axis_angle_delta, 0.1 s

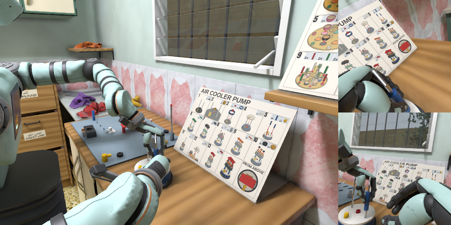R 380 -344 163, 13 74 -66, 90 19 39, 12, tips 13 27 104, 18 52 106, 4 52 105. L 460 -205 115, -6 -29 -95, -99 17 1, 6, tips 14 -29 104, 18 -47 105, 3 -47 105. Base. Camera 203 -765 464, 45 83 -32, 88 -48 -1

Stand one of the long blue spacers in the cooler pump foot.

right position: 0.0 0.0 0.0; gripper: 1.2; thumb: 0.0 0.0 0.0; index: 0.0 -0.1 0.0; middle: 0.0 0.0 0.0
left position: 0.0 0.0 -2.2; rotation: 0.22 0.97 0.01 0.1; gripper: 0.0; thumb: 0.0 -1.3 -0.5; index: -0.1 0.8 -0.3; middle: 0.1 0.5 -0.2
base: 0.0 0.0 0.0
